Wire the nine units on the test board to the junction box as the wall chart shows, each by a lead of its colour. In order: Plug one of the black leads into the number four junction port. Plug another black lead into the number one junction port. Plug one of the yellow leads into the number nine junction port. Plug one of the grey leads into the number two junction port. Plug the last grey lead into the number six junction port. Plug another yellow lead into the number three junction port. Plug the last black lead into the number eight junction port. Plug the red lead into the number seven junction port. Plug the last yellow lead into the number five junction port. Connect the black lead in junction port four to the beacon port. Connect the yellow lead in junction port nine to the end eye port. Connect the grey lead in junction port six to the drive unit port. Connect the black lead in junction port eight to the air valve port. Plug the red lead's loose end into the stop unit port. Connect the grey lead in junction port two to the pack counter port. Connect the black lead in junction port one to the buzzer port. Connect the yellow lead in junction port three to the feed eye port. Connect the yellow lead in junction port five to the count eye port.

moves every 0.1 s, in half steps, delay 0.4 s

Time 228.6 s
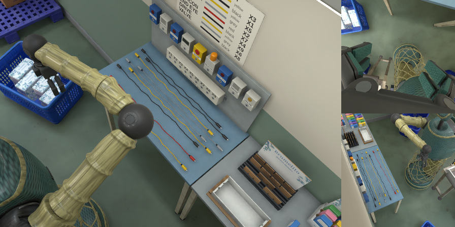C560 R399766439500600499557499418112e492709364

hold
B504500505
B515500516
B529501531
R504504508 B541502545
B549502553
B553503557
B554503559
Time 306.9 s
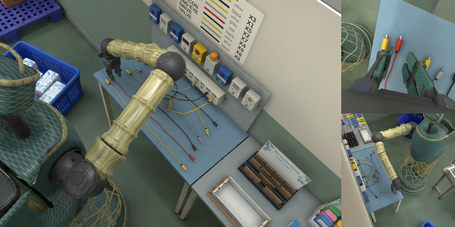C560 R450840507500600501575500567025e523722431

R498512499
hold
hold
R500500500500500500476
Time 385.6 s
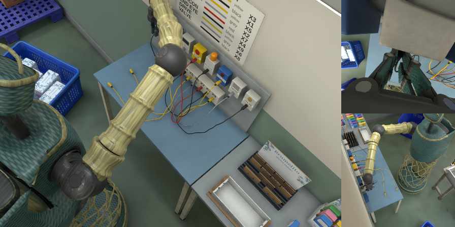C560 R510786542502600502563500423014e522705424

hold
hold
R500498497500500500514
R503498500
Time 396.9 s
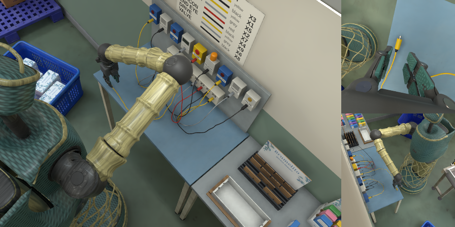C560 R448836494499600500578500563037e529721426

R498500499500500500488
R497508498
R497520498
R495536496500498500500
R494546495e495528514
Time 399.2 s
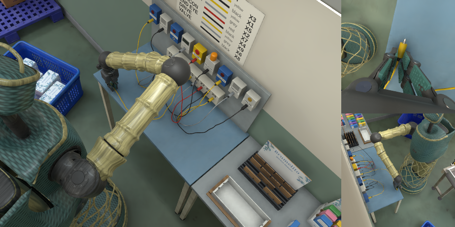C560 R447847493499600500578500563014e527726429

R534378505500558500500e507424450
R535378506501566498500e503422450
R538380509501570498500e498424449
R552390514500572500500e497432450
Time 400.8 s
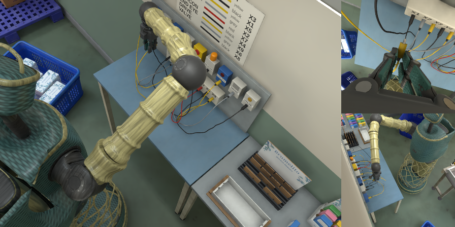C560 R504785512502600502565500424014e536693401

hold
hold
R499500502
hold
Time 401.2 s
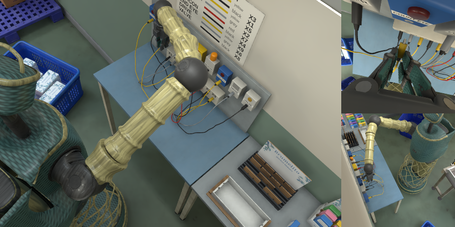C560 R517787518503600503563500422014e538697403

R499500502
R506498509
R513498520
R514500521
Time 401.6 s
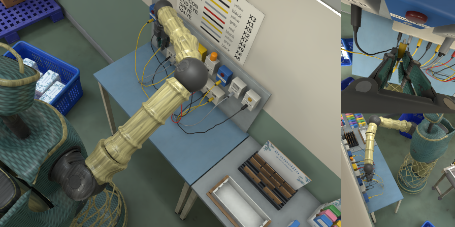C560 R518787518503600503563500423014e538697403

R515500516
R513498512500500500500
R511498508
R512498511
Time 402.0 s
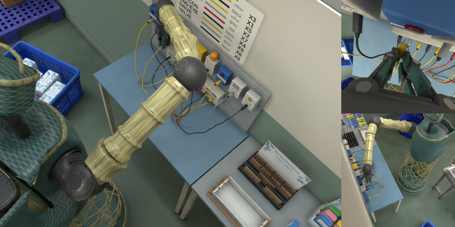C560 R520787521503600503563500423014e537698404

R513498512e502512507
R515500514
R516500512
hold
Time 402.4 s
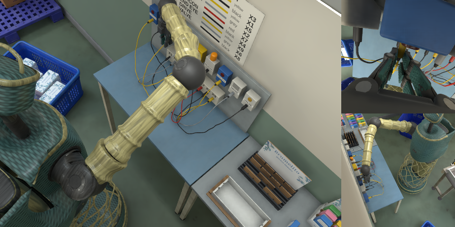C560 R522787523503600502564500423014e536700406

hold
R503500502
R497500498
hold
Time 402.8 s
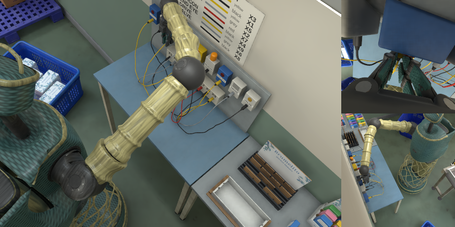C560 R524787525502600502563500423014e536702408

hold
R497498498
hold
R498498499500500500513
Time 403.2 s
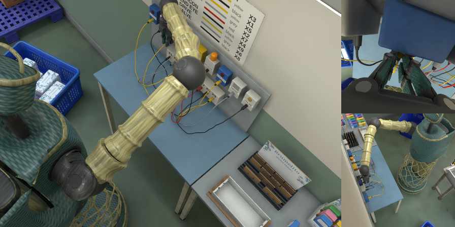C560 R524787525503600503563500423014e536701407

R500498500
R502500501
hold
R497494498
R487482490
R471466476
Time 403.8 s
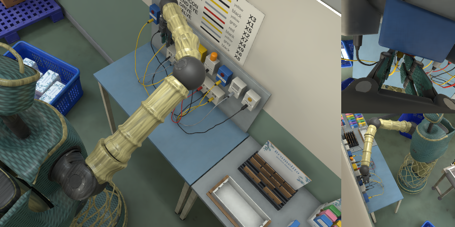C560 R524787525503600503563500423027e536701407

R453448460e499458467
R432436444500500500533e498448456
R414438428e493440450
R409446425e490440450
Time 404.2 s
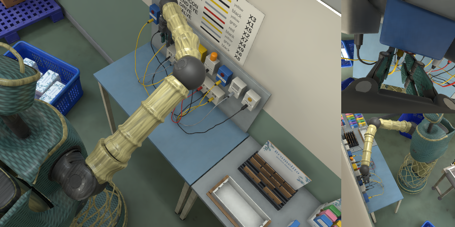C560 R523785524503600503563500423027e536699406

R414452431e489448457
R432464447e491462468
R458478466e494478481
R478488483e496490492
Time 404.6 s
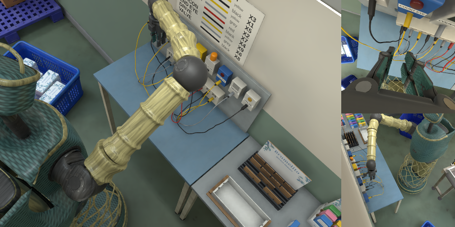C560 R509773512503600503563500423027e535688397

R492494494e498498499
hold
hold
hold
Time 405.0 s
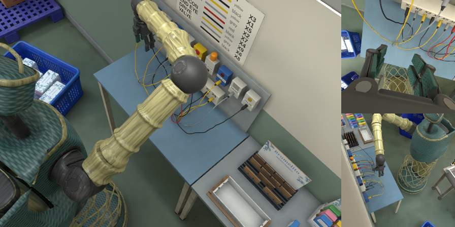C560 R494765500503600503563500423060e533679389

hold
hold
hold
hold
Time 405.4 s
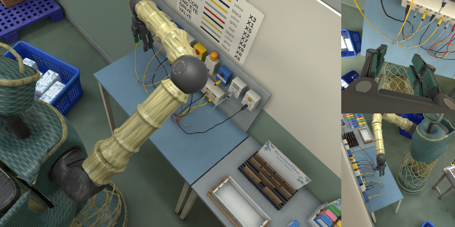C560 R493764499503600503563500423060e533678389

hold
hold
hold
hold
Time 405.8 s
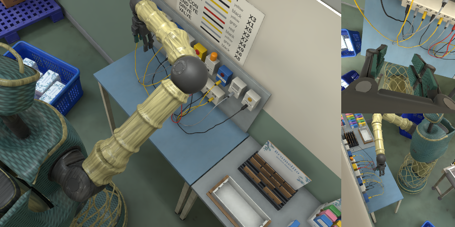C560 R493764499503600502563500423060e533679389

hold
hold
hold
hold
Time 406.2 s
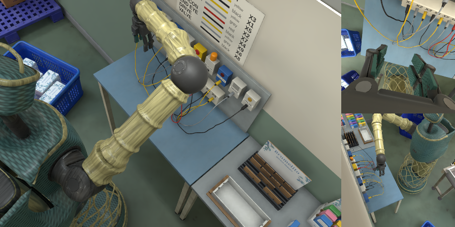C560 R493764499503600502563500423060e533679389

done
